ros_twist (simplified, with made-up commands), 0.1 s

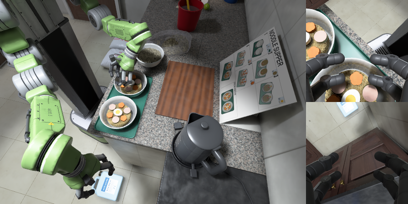R 534 -424 914, 16 -5 -99, 28 96 0, 59, tips 18 -38 147, 18 37 147, -18 37 147, -18 -37 147. L 345 -38 893, -31 -50 -81, -85 53 0, 37, tips 18 26 131, 18 -26 131, -18 -26 130, -18 26 131. Base. Camera 714 -385 1488, -23 46 -86, 89 45 1

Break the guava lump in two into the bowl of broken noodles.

right_twist: {linear: {x: 0.000, y: 0.000, z: 0.000}, angular: {x: 0.00, y: 0.00, z: 0.00}}
right_gripper: {position: 0.060}
right_thumb: {thumb_x: 0.000, thumb_y: 0.000, thumb_z: 0.000}
right_index: {index_x: 0.000, index_y: 0.000, index_z: 0.000}
right_middle: {middle_x: 0.000, middle_y: 0.000, middle_z: 0.000}
right_ring: {ring_x: 0.000, ring_y: 0.000, ring_z: 0.000}
left_twist: {linear: {x: 0.007, y: -0.006, z: 0.006}, angular: {x: 0.17, y: -0.10, z: 0.57}}
left_gripper: {position: 0.037}
left_thumb: {thumb_x: 0.000, thumb_y: 0.000, thumb_z: 0.000}
left_index: {index_x: 0.000, index_y: 0.000, index_z: 0.000}
left_middle: {middle_x: 0.000, middle_y: 0.000, middle_z: 0.000}
left_ring: {ring_x: 0.000, ring_y: 0.000, ring_z: 0.000}
cmd_vel: {linear: {x: 0.000, y: 0.000}, angular: {z: 0.00}}
